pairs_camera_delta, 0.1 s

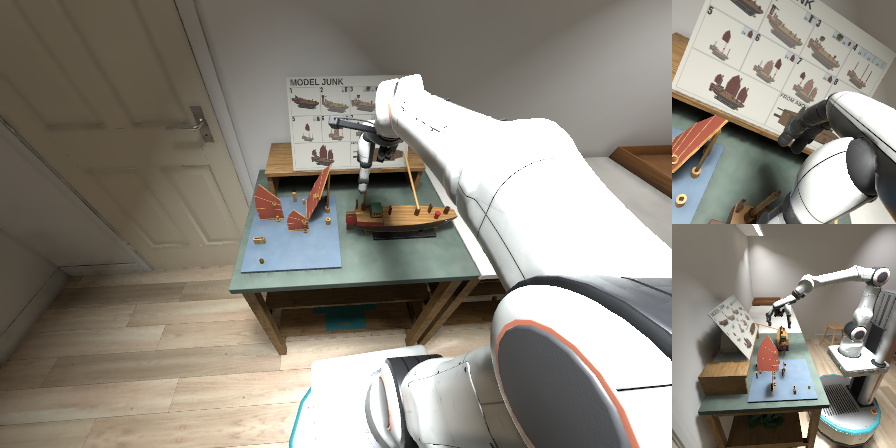R 80 -155 699, -9 60 79, 11 -79 61, 107, tips 22 1 179, 34 128 178, 9 130 178, -14 57 94, -31 56 84. Base. Head -8 47. Camera 648, 0 -68 -73

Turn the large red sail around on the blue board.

position x=-9 y=+0 z=+1 rotation rx=+0.0 ry=+2.6 rz=+7.3 grip=-9 thumb thumb_x=+0 thumb_y=+0 thumb_z=-3 index index_x=+0 index_y=-12 index_z=+0 middle middle_x=+0 middle_y=-12 middle_z=+0 ring ring_x=+0 ring_y=+1 ring_z=-1 little little_x=+1 little_y=+0 little_z=+0 | base forward=+0 left=+0 turn_left=+0.0
